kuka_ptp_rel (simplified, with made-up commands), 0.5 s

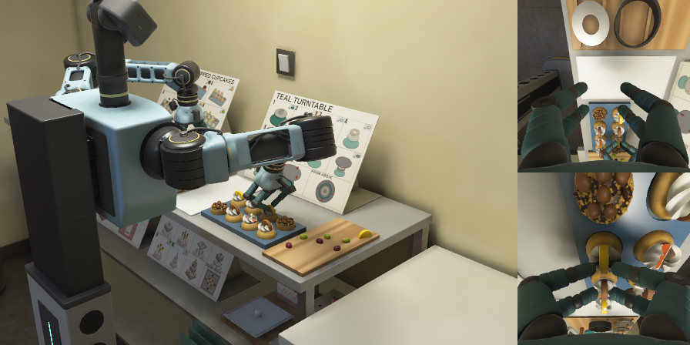R joints 94 24 -111 92 101 -56 -117, 471 -7 43, 0 28 -96, -100 -1 0, 16, tips 19 -16 108, 19 16 108, -19 15 108, -19 -15 108. L joints 111 66 -106 119 -81 89 52, 412 254 165, 0 0 -100, 100 -1 0, 43, tips 19 30 131, 19 -30 131, -19 -30 131, -19 29 131. Torso joints 709. Base. Camera -552 -1180 774, 60 70 -37, 76 -65 -1

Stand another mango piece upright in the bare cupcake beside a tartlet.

R: PTP_REL {A1 2.59, A2 4.31, A3 -0.28, A4 3.03, A5 -0.97, A6 -0.24, A7 8.30}
R: GRIP(18.4)
R: SET_middle({middle_x 0.0, middle_y 1.0, middle_z 0.6})
R: SET_ring({ring_x 0.0, ring_y -0.9, ring_z 0.1})
L: PTP_REL {A1 0.03, A2 0.01, A3 0.02, A4 0.09, A5 0.00, A6 0.02, A7 0.08}
L: GRIP(43.4)
